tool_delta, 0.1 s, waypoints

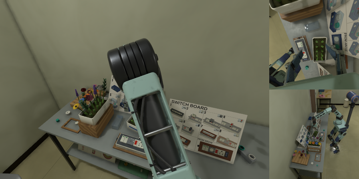R -34 505 568, -1 100 1, 30 0 95, 97. Base. Camera 1536, 0 57 82, 100 0 0

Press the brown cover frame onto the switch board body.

R467527495501500501500 B500500500
